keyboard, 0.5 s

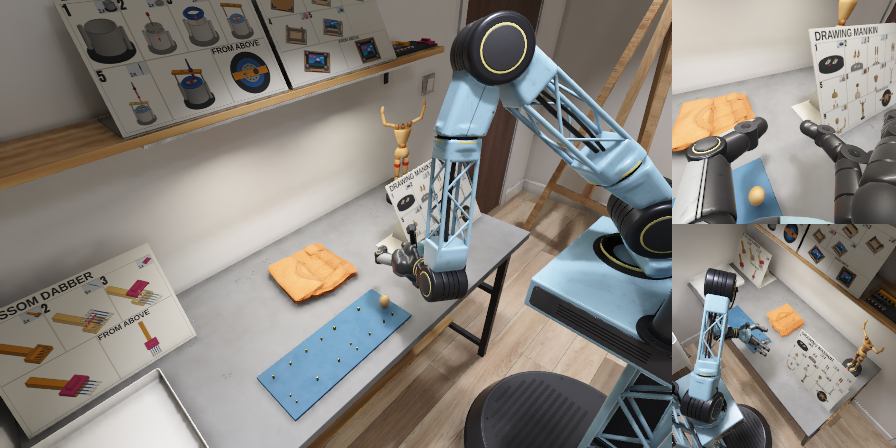R 131 693 869, -24 36 90, 97 2 25, 44, tips 0 -35 175, 30 125 157, 0 32 178, -30 125 157. Base. Camera 880, -3 57 82, 100 6 0

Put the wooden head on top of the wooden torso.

> a30 f72 s55 x1
